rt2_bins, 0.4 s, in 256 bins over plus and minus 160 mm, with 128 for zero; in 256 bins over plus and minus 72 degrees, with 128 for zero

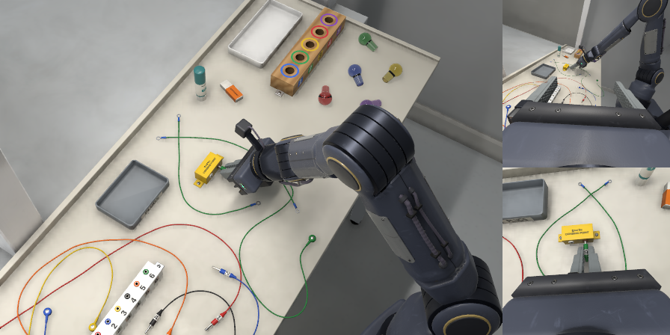R 552 -289 19, 65 0 -76, 0 -100 0, 8. L 431 181 244, 10 -98 -15, -97 -13 20, 110. Camera 188 260 1094, 26 -46 -85, -85 -53 2

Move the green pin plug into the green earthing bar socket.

0 109 128 132 128 128 128 255 127 128 128 128 128 128 0
